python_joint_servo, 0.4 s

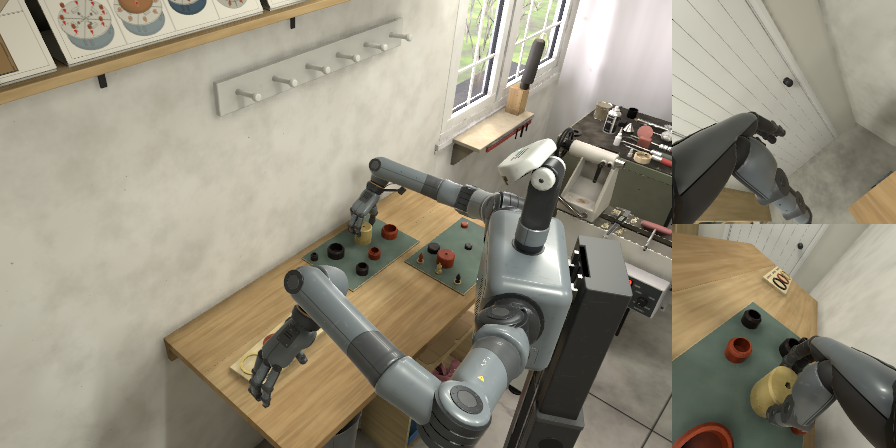R joints 15 58 4 63 90 -83 -78, 503 -553 944, 1 -1 -100, 55 83 0, 51, tips 16 13 123, 27 80 125, 6 81 124, -14 43 57. L joints 76 96 -59 112 -108 97 -92, 507 341 1230, 0 -1 -100, -56 -83 1, 96, tips 17 13 122, 29 -106 123, 6 -107 125, -18 -107 121. Torso joints 773. Camera 237 1043 2169, 18 -78 -60, -97 -24 2
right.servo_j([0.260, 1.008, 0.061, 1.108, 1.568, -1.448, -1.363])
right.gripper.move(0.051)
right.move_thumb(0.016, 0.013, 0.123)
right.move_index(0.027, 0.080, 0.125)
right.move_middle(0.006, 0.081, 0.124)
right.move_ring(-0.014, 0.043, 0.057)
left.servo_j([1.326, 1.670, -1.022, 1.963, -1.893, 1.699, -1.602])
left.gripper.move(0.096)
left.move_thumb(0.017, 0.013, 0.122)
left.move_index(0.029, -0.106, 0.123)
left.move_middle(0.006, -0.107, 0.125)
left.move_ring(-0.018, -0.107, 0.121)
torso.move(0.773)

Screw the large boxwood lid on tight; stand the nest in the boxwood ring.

right.servo_j([-0.087, 0.944, 0.170, 1.558, 1.187, -1.020, -0.418])
right.gripper.move(0.036)
right.move_thumb(0.021, 0.052, 0.113)
right.move_index(0.026, 0.060, 0.121)
right.move_middle(0.006, 0.062, 0.119)
left.servo_j([1.327, 1.664, -1.022, 1.960, -1.895, 1.703, -1.602])
